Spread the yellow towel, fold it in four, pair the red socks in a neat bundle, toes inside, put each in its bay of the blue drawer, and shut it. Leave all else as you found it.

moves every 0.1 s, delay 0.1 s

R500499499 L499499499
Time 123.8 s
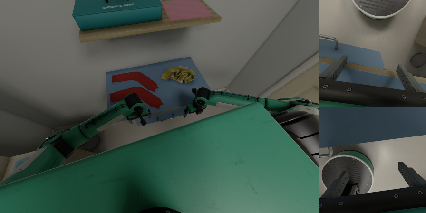C561 R561678336501600499595500532110e642599298 L472671323500600500405500468110e396625270 E481561

E507490
E524465
E545433
R499499499 E561409
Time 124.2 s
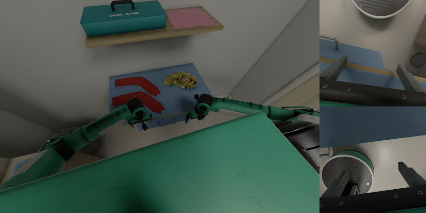C557 R566679332500600499596500528110e645600290 L476672323500600500404500472110e398626274 E484557

E564405
E551424
hold
hold
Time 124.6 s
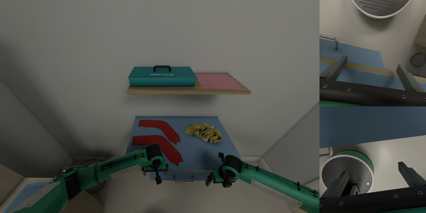C536 R588686309500600499600500503110e654607250 L499678323500600500400500497110e411632294 E498536

hold
hold
hold
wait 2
R498480501 L496480500
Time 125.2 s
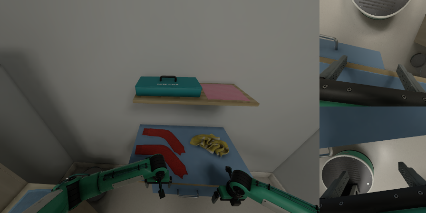C533 R590687307500600499600500500110e654608245 L502679323500600500400500500110e413633297 E500533

R496460504 L491460501
R496450506 L489450501e490477519
R495451506 L486453501500501500486e484463528
R495453507 L477462503500504500500e472453527
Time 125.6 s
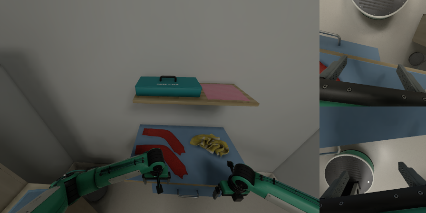C533 R589674308500600499600500500110e656603247 L499666323500600501400500500110e410629301 E500533

R494456510500499500473 L465473505499507500473e463460513
R488465520500494500500 L453484507499510500500e455472495
R481476531500487500460 L445491508499512500475e451478484
R476486541500483500467 L442495509500513500500e449478478
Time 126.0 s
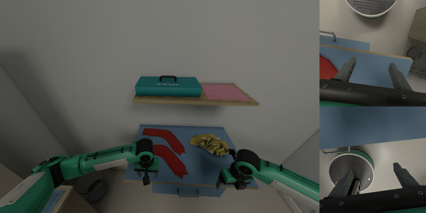C533 R586656314500600500600500504083e656602253 L486654325500600500400500509073e395613306 E500533

R475491543501482500500 L446496509500512499500
R483495528501488500500 L466497505500508500500
L487498500
R501499499
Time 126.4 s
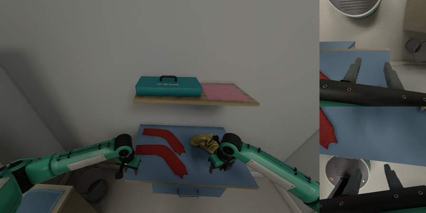C533 R578652329500600500597500526050e647611268 L466652328501600500403501525050e378605297 E500533

hold
hold
L499500500
hold
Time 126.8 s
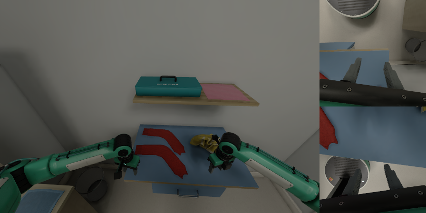C533 R577652329500600500596500526050e646611269 L465652329500600500403500525050e378605297 E500533

R499499499 L499499500
R499499498 L499499499
hold
hold
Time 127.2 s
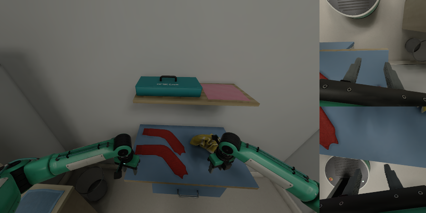C533 R577652329500600500596500526050e646611268 L465652329500600500403500525050e378605297 E500533

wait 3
Re499503503 Le500501501
hold
Re499506504 Le500505502
R500498499e499508505 Le500506503
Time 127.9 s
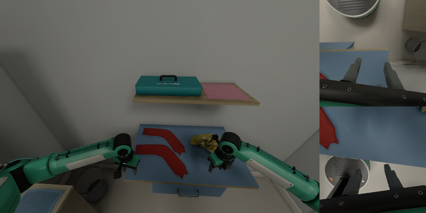C533 R577651329500600500596500526050e646610269 L465651329500600500403500525050e378604297 E500533

Re499510505 L499499499e500508503
Re499509506 Le501507504
Re499510506 Le501508504
Re499512507 L500498499e501509504
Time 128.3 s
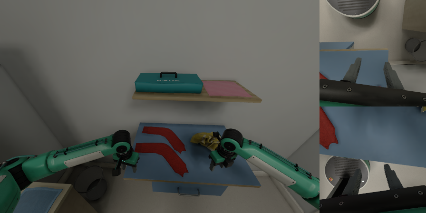C533 R577645329500600500597500526050e647608270 L465646329500600500403500525050e377601298 E500533

R499498499e498513507 Le501510504
Re498514508 L500499499e501511505
Re499514508 Le501512505
Re499515508 Le501512506
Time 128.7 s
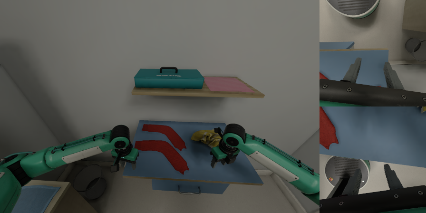C533 R577638329500600500596500526050e647606272 L465638329500600500403500525050e377598300 E500533

Re498516509 Le502512506
Re498517509 Le502513506
Re498517510 Le502513506
Re497517510 Le502513506
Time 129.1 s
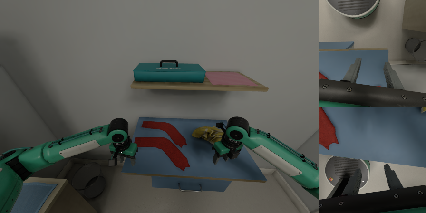C533 R577629329500600500597500526050e647604275 L465629329500600500403500525050e378595302 E500533

Re497516510 L500499500e502512506
Re498514510 Le503512506
Re501509510 Le503512506
Re503504510 Le503512506
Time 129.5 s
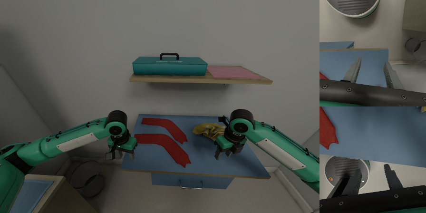C533 R577620329500600500596500526050e646601279 L465620329500600500403500525050e379591305 E500533

Re504501509 Le503512506
Re503502508 Le503512506
Re503502508 Le503511506
R500500499e503502508 Le503511506
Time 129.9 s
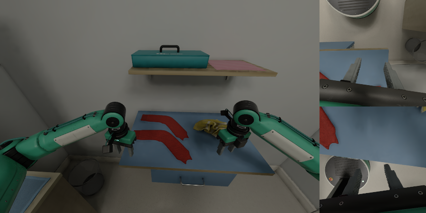C533 R577611329500600500596500526050e648593282 L465611329500600500403500525050e380587307 E500533

Re502502508 Le503512506
Re502503507 Le503512506
Re501503507 Le504512506
Re500504507 L500500499e504511506
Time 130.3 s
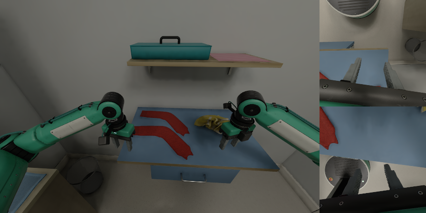C533 R577601329500600500597500526050e649584285 L465602329500600500403500525050e381582310 E500533

Re500504506 Le503510505
Re500503505 Le503509504
R500500498e500501504 Le502507503
Re500501503 L499500499e501505503
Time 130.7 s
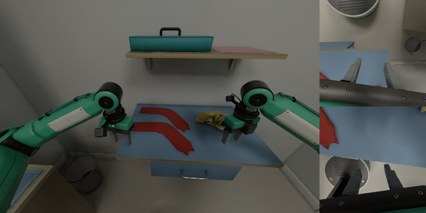C533 R577593329500600500596500526050e650578287 L465594329500600500403500525050e382578312 E500533

Re500501503 Le501503502
Re499501503 Le501502502
hold
R499500499e499501503 Le500501500
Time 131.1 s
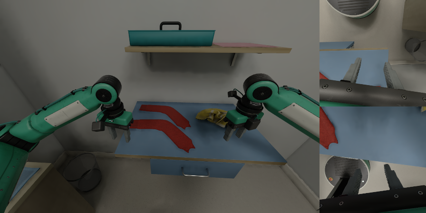C533 R577588329500600500597500526050e650572287 L465588329500600500403500525050e383573313 E500533

hold
L499501499
hold
hold
hold
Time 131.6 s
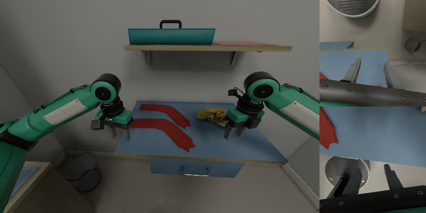C533 R577587329500600500597500526050e650572288 L465587329500600500403500525050e382573313 E500533

B500498500
B502489499
B505477497
R503501500500500500500 L503499500 B507463495
B508453494
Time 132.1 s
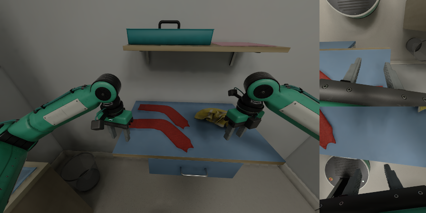C533 R578587329500600500597500526050e652572288 L465588329501600500403501525050e384573313 E500533

B510444494
R501499498 B511439493
B512436492
B511437492
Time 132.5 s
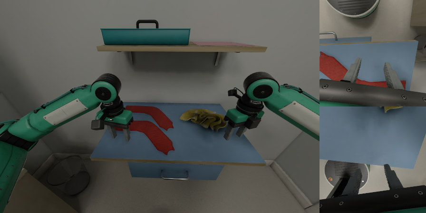C533 R578587329500600500597500526050e650572288 L465587329500600500403500525050e383573313 E500533

B511441493
B509448494
B508456494
B506467496
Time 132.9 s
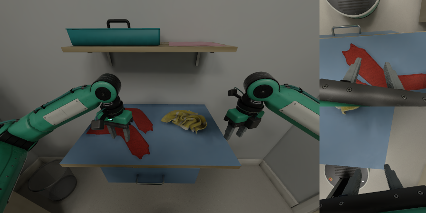C533 R577587329500600500597500526050e649572287 L465587329500600500403500525050e381573313 E500533

B504480497
hold
hold
hold
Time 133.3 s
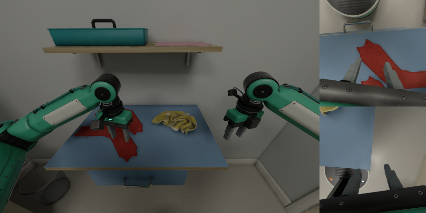C533 R577587329500600500596500526050e649572288 L464587329500600500403500525050e381573312 E500533

hold
hold
hold
hold
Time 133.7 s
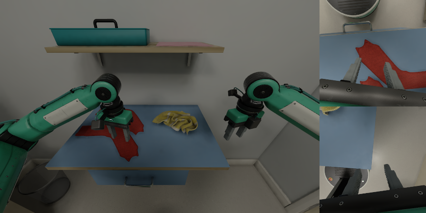C533 R577587329500600500597500526050e650572288 L465588329500600500403500525050e382573313 E500533

hold
R492501514500489499500e492494512 L512503521500501500500e506483507
R485503529500477498500e485487523 L525507544500503500500e515464514
R482504538499472498500e482482527 L530509556500504500500e522455516
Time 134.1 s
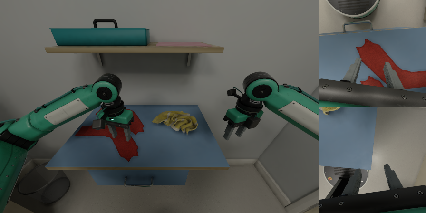C533 R576588332500600500595500532050e649571290 L467588332500600500403500526050e383570314 E500533

R483504537499472498500e481481526 L530509556500503500500e526459516
R483502536500472498500e481479524 L530508555501503499500e534474518
R482503535501472498500e480478523 L530508555502503499500e541490520
R482503536501472498500e477477523 L530508555501503500500
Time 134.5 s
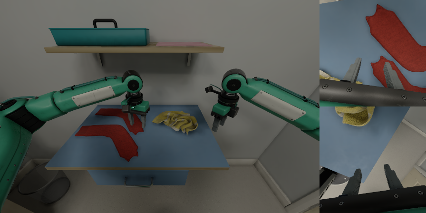C533 R569590347504600499575498567050e641563300 L479592355500600499405500531050e395554321 E500533

R482503537500472497500e477479522 L530508555501504500500
R482503537500472498500e475485522 L531509555501504500500
R482503536500472498500 L529509551501503499500
R482503536500473498500 L518505531
